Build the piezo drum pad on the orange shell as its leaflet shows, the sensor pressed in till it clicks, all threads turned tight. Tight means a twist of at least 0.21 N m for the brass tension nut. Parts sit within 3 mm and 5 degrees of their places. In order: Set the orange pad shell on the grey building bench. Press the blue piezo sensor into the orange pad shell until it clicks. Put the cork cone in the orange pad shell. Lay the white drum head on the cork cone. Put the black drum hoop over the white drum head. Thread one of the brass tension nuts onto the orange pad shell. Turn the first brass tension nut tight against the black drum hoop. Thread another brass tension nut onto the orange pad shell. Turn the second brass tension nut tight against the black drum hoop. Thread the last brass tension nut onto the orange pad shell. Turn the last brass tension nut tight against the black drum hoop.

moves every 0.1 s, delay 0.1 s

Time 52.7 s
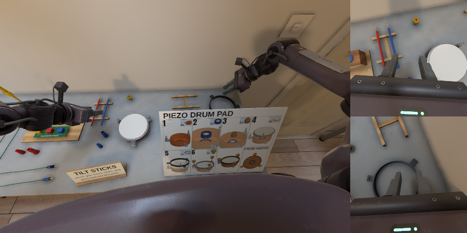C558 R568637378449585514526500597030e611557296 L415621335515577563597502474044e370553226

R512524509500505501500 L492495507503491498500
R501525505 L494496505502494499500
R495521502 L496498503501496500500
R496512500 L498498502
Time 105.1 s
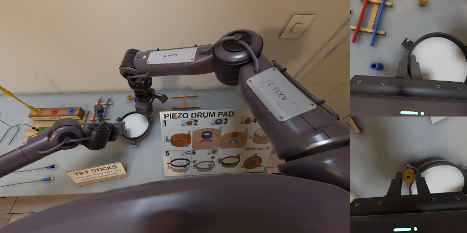C558 R470642343499600500465500406027e535547317 L434643328490578561599500515005e375572243

R501499499500543500500e497503499
R501499499499541500500
R501499499500538500500e498505499
R502499499500531500500
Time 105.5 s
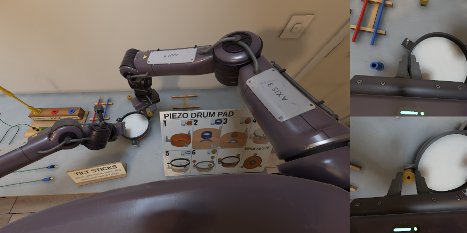C558 R470642343500600499414499448026e535548317 L434643328490579561599500516005e375572243

R502499499500523500500
R501499500500513500500
hold
hold
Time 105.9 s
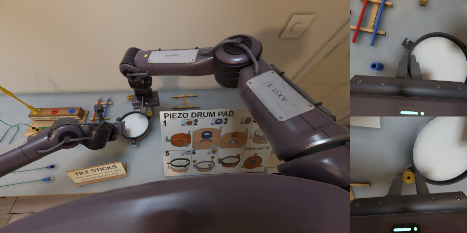C558 R470641343500600499402499479025e536550317 L434643328490579561599500515005e375572243

R502499499501502500515 L501498498501499499515
hold
hold
hold
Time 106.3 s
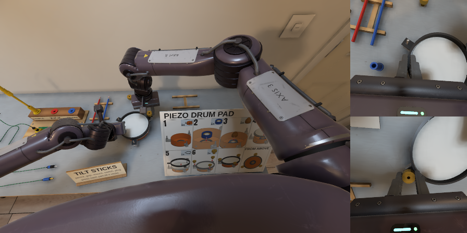C558 R470641343499600499402499480025e536550317 L434643328490578561599500516005e375572243

R501499499
L501499499
hold
hold
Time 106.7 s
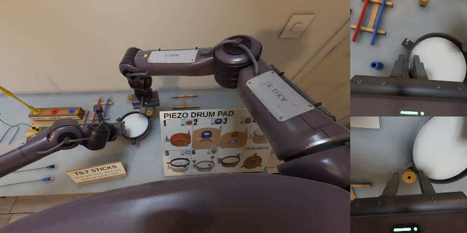C558 R470641343500600500402500481040e536550318 L434642328490578561599499516020e375572243

hold
R502485499e499489499
R502471499500498500508e499478499 L501498499
R506470498500492500500e503474499
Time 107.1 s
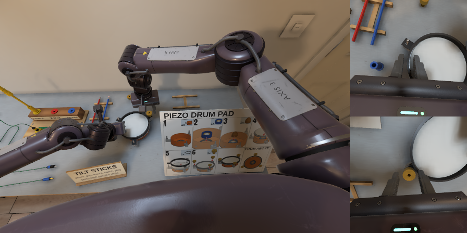C558 R470637343500600500402500481040e536548317 L434642328490578561599499516020e375572243

R510477496500487500500e506475499 L501498499
R513488497500483500500e507480499
R514496498500482500500 L501497500
R514501497500482500500 L501497499
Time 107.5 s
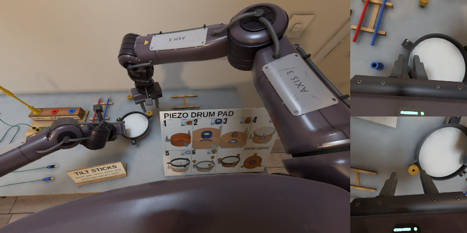C558 R474629343500600500408500460048e539537318 L434642328490578561599499516020e375572244

R514501497500481500500 L501497499
R514501497500481500500 L501497499
R513501497500482500500 L501497499
R514501497500482500500 L501497499
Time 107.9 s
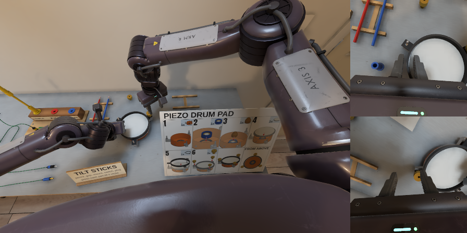C558 R479630342500600500423500436048e545534318 L434641328490578561599499516020e375572243

R514500498500481500500 L501497499
R513500498500481500500 L501496499
R514501497500482500500 L501496499
R514501497500482500500 L501496499
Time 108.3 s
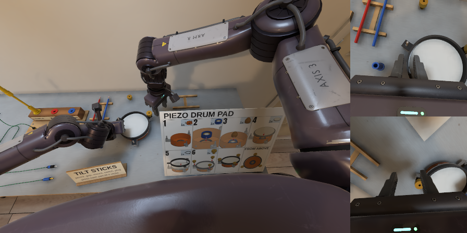C558 R485631341500600500445500416048e549532318 L434640328490578562599499516020e375571244

R513500497500482500500 L501496499
R514500497500482500500 L501496499
R514501497500481500500 L501496500
R513501497500481500500 L501496500
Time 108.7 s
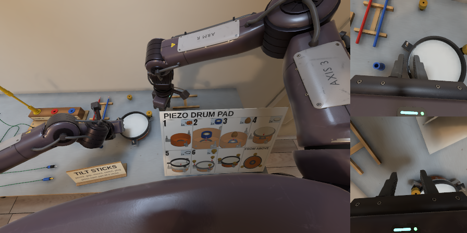C558 R491631340500600500471500404048e554530318 L434638328490578561599499516020e375571244

R514501497500482500500 L501496499
R513501497500482500500 L501496499
R513500498500482500500 L500496499
R514500498500482500500 L501495499
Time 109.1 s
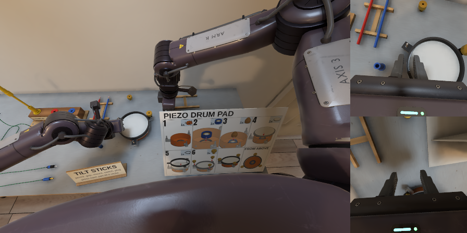C558 R497632339500600500503500400048e559527317 L434637328490578561599499516020e375571244

R514501497500482500500e506492497 L501495499
R514501497500481500500 L501496499
R513500498500481500500 L501496499
R513501497500482500500 L501496499
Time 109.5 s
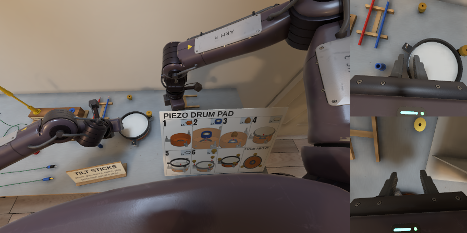C558 R502632339500600500529500404048e562524316 L434635328490578562599499516020e375571245

R513501497500482500500 L501497500
R514501497500482500500 L501497500
R514501497500482500500e513504500 L501496499
R513500498500481500500e515509501 L501496499
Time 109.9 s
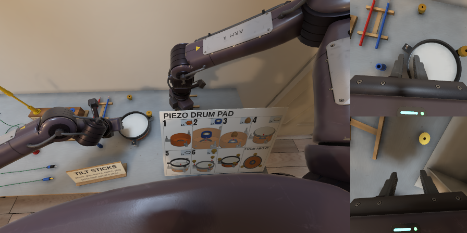C558 R508633338501600500554499416048e565522315 L434634328490578561599499516020e375570245

R514501497500481500500e512503499 L501496499
R513501497500482500500e510502499 L501497499
R513500497500482500500e513505499 L501497499
R514501497500481500500e511505499 L501497499
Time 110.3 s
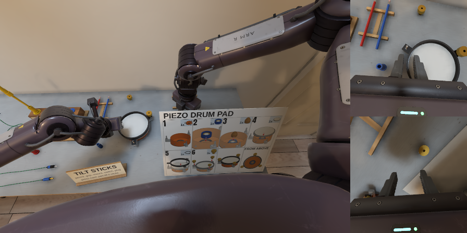C558 R513634337501600500576499435048e571524315 L434633328490578561599499516020e375570245

R514501498500481500500e512505499
R513501498500482500500e512507499 L501498499
R513501497500482500500 L500498499
R513501497500482500500 L501497499
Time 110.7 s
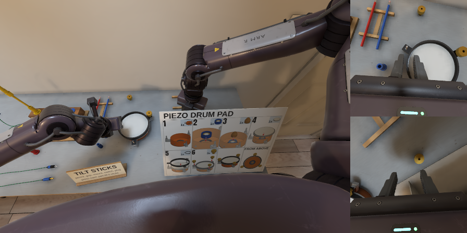C558 R518634336501600500591499460048e578526314 L434632328490578562599499516020e375570245

R513501497500482500500
R513502497500481500500e513504497 L501498499
R513505498500482500500e514509498
R511515498500486500500e509513501 L501498500
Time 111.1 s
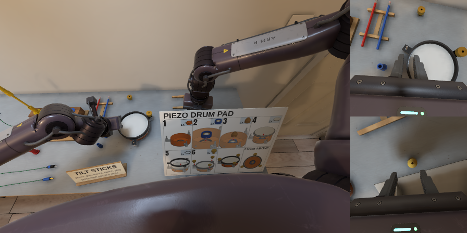C558 R524635335500600500599500487048e583527312 L434631328490578562599499516020e375570246

R508525498500490500500e503523505
R504528499500495500500 L500498499
R501524499
R500513499
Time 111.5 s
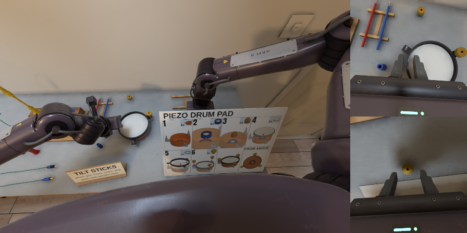C558 R527647335501600500600499500048e584536314 L434631328490578561599499516020e375570246

R501504499501500500500
hold
hold
hold
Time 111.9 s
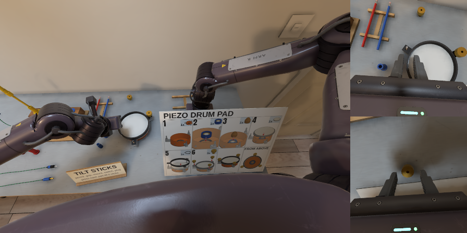C558 R527649335501600500600499500048e584537314 L434631328490578561599499516020e375570246

hold
R500499499
R499499499 L500500499
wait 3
R501501500
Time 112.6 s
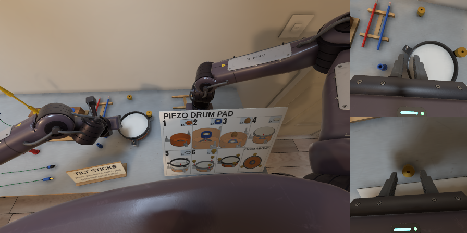C558 R526648335501600500600499500048e584537314 L434631328490578561599499516020e375570246

R501503501
R501504501500499501500
R500504501
R500505501
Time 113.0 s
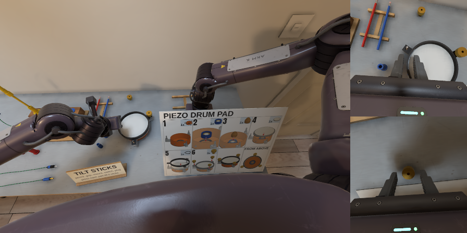C558 R526650336500600500600500501048e584538314 L434631328490578561599499516020e375570246

R501505500
R501505499
R500505499
R500503499
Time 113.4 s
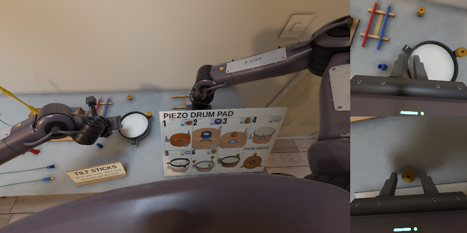C558 R527652336500600500600500501048e583539315 L434631328490578561599499516020e375570246

R501501499
hold
R500500499500500500472
R500499499
hold
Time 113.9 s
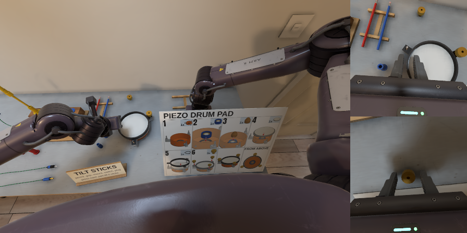C558 R526653336500600500600500501048e583540315 L434631328490578561599499516020e375570246

hold
hold
hold
hold
R501500499500500500493
R501500499500500500504
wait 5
R501486499
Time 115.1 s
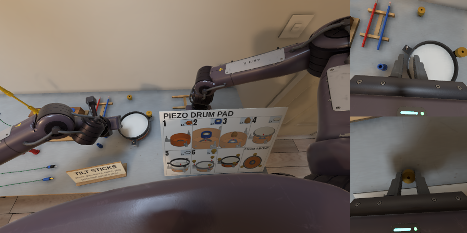C558 R527653336500600500600500501026e583540315 L434631328490578561599499516020e375570246

R499472498
R494460498500497500500
R488455497500493499500e496474496
R479458497500488499500e485475499 L500499499
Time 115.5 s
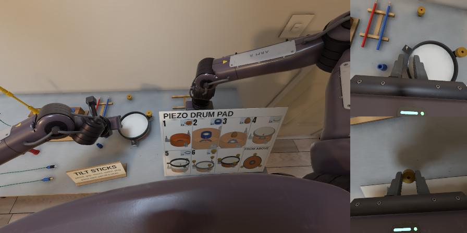C558 R525640336500600500600500504026e584531313 L433631328490578561599499516020e374570246

R470464497500484500500e477480502
R467468498500483500500e474482503
R468470498500483500500
R469471497500483500500
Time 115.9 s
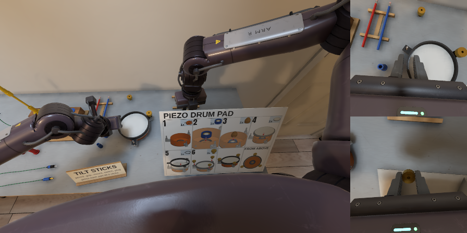C558 R513626335500600500597499525026e577524313 L434631328490578561599499516020e375570246

R469471498500483500500
R469470498500482500500
R469470498500482500500
R469471497500483500500
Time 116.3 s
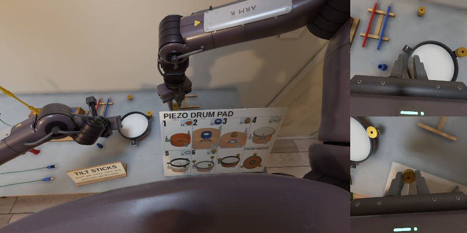C558 R499613334501600500587499550026e565517313 L434631328490578561599499516020e375570246

R471473497500484500500
R477477498500487501500
R485484499500491501500
R493491499500495500500
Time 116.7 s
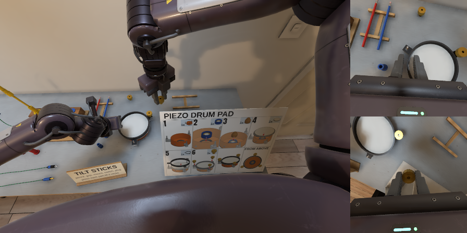C558 R485601334500600500571500570026e554510310 L434631328490578561599499516020e375570246

hold
hold
hold
hold
hold
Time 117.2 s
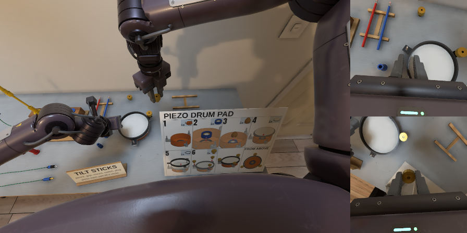C558 R484599333501600500569499572026e553510309 L434631328490578561599499516020e375570246

R502500499
Re499498498
hold
hold
hold
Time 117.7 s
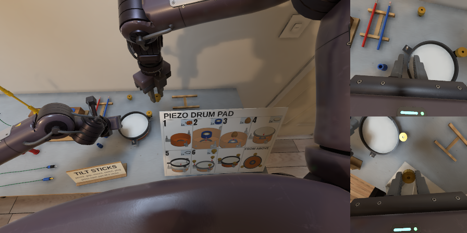C558 R484599333500600500569499572026e553509309 L434631328490578561599499516020e375570246

hold
B499505495
B497514487
R500499498 B495524478
B494533470
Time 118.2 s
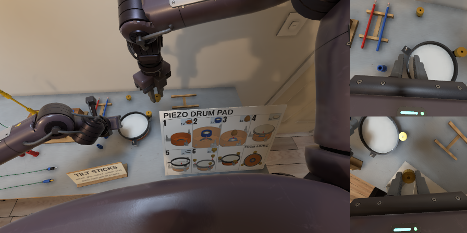C558 R484599333500600500569500572026e552509309 L433631328490578561599500516020e375570244

B492541462
B491547456
B491551452
B491555449
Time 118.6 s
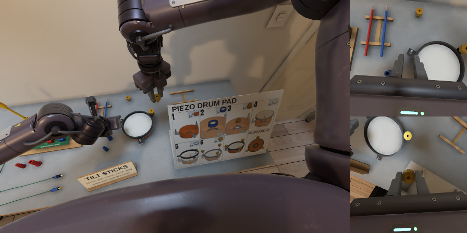C558 R484599333501600500569499572026e553509311 L433631328490578562599499516020e377570244

B491556448
B491555449
B491553451
B491549454
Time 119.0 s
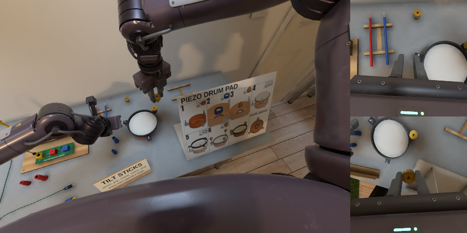C558 R484599334501600500569499572026e554509311 L434631328490578561599499516020e378570245

B492543459
B493536466
B495528474
B496519482
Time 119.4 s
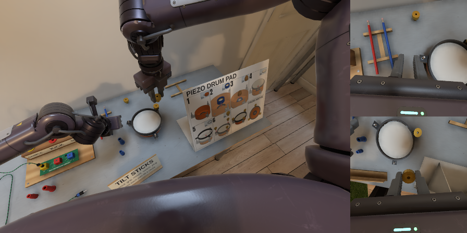C558 R485599334501600500569499572026e554509309 L434631329490578562599499516020e376570247

B498509491
hold
hold
hold
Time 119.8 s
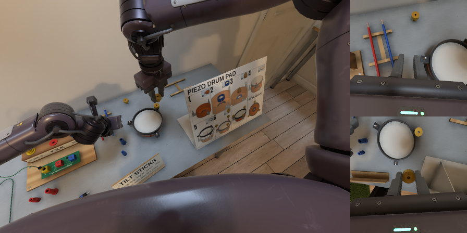C558 R485599334501600500569499572026e553509309 L434631328490578561599499516020e376570247

hold
hold
hold
hold
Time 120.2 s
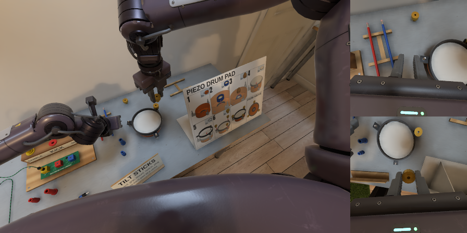C558 R484599333501600500569499572026e553509309 L434631328490578562599499516020e375570246

hold
R501503497500495500500 L505498503501504500504
R500508493500490500500 L508498506501509500500
R498512490500487500500 L510499508501513500500
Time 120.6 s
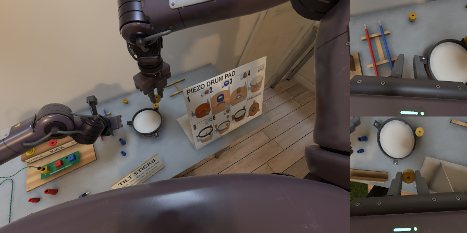C558 R484600333501600500565499576026e552509309 L435631329493578562599499512020e375570245

R498515490500484500500 L513499511502515499500
R499516489500482500500 L515498512502516499500
R498515489500482501500 L515497512502517500500
R499515489500483501500 L515497512503517500500
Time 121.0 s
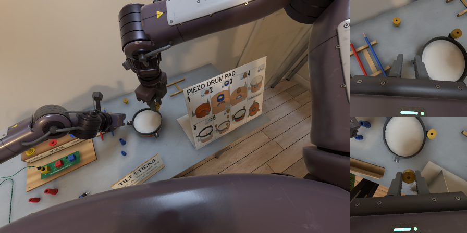C558 R483607328501600500544499590026e551510310 L440631335508577564599498489024e374568243

R499516489500483500500 L515498511503517499500
R498516489500482500500 L515498511502517499500
R498516489500482500500 L515498511502517499500
R499516489500483501500 L515498511502517499500
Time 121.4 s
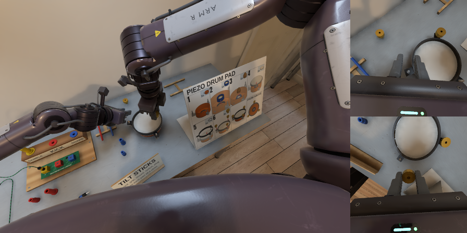C558 R482615324501600500518500598026e549512310 L447630340526574562593498463024e374569244

R499516489500483501500 L514498511502517500500
R498515489500483500500 L514498511502517500500
R498516489500482500500 L515498510502516499500
R499519490500483500500 L514500510502516499500
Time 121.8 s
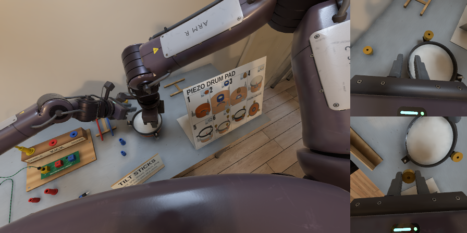C558 R480622319500600500491500600026e546514311 L452630345542572555580499440024e376570248

R499521491500486500500e487507501 L512504509502515500500
R500521494500491500500 L509511506501511500500
R500518497 L506515503500506500500
R501511498500499501500 L503510501
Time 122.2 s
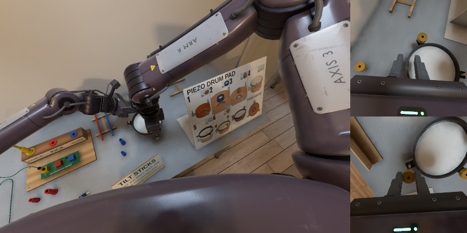C558 R480632316501600500473500596026e541517312 L457634349553571547567500426024e379573254

hold
hold
hold
L501500499
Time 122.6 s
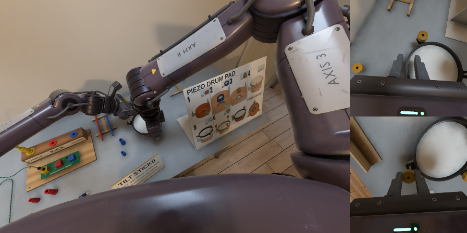C558 R480634316500600500472500596026e540519312 L457635349553571546566500425024e379574255

hold
R500499500
hold
hold
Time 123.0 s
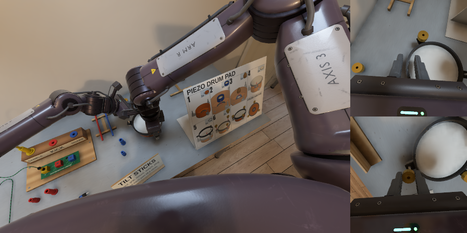C558 R479634316500600500473500596026e540519312 L457636349553571546566500425024e380574255

hold
R501500499 L501501499
R502502500 L501503499
R502504500500500499500 L501504499
R502504500 L501504500
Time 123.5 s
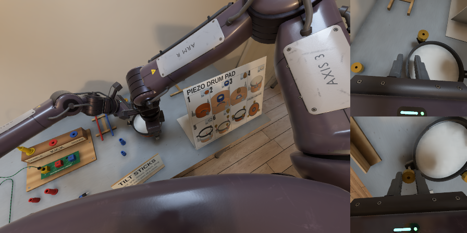C558 R480635317500600500473500596026e540519312 L457637349553571546566500425024e380575255

R501504500 L501504499
R501504500 L501503499501500500500
R501504499 L500503500
R501504499 L500504500
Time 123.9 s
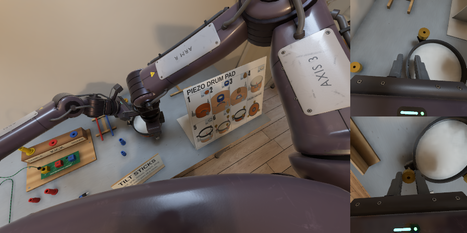C558 R480637317501600500473500596026e539521313 L457639350553571547566500425024e380575255

R501504499 L501504499
R501504499 L501504499
R502504499 L501504499
R502505499 L501504499
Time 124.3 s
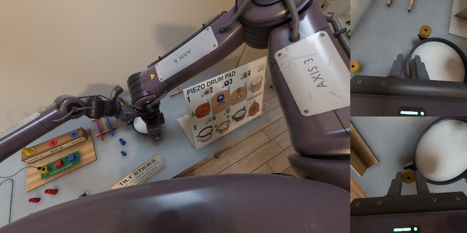C558 R480639317501600500473500596026e538523313 L457641350553571547566500425024e380576255

R502504499 L500503499
R502504499
R501503498
R501499499 L501499499
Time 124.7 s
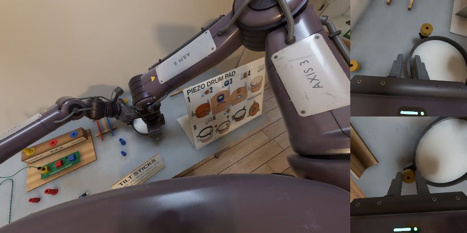C558 R480641317501600500473500596026e538524314 L457642350553571547566500425024e380577255

hold
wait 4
R501499499500511500500 L500499498
R501499499500524500500 L500499497500500500476
R501499499500537501500 L501499497
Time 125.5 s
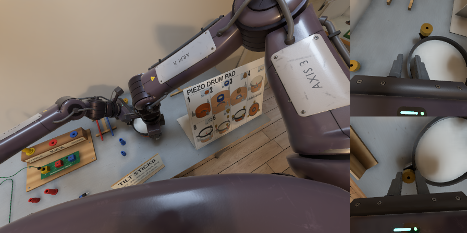C558 R480641317501600500479500598026e538524314 L457642349553571547566500425024e380576255

R501499499501547501500
R501499499500551500500
R501499499500552500500
R501499499501552500500e504514504
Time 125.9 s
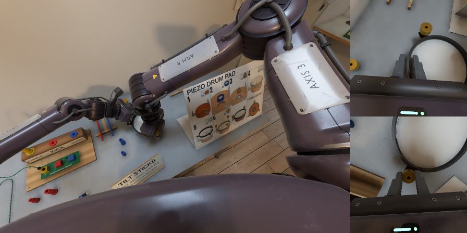C558 R480641317501600500553500585026e543533317 L456642349553571547566500425005e380576254

R501499499501552500500
R501499499500552500500
R501499499500551500500
R501499499501552500500
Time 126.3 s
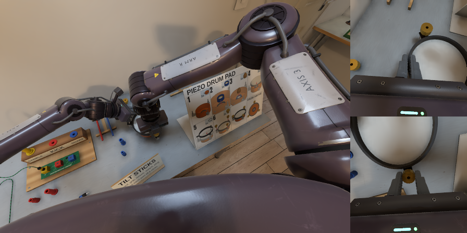C558 R480641317501600500598499521026e546540319 L456642349553571547566500425004e380576254

R501499499501552500500e503513502
R501499499500552501500e500502500
R501499499500552501500
R501499499501552500500e499500500
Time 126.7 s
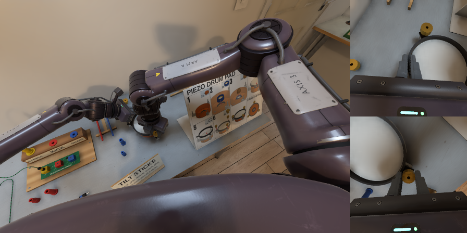C558 R480641317501600500588499453026e547542319 L456642349553571547566500425004e380576254

R501499499500552500504e499500500
R501499499500552500500e497497499
R501499499501552500500
R501499499501552500500e499500500
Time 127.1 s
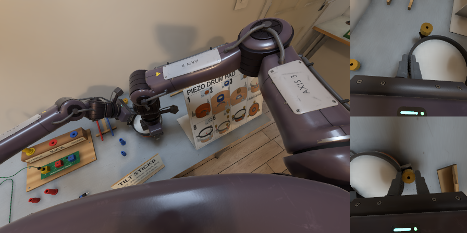C558 R480641317501600500527500404025e547542319 L456642349553571547566500425004e380576254

R501499500500552501500e500500500
R501499500501552500500e499498500
R501499500501550500511e499500500
R501499500501538501500
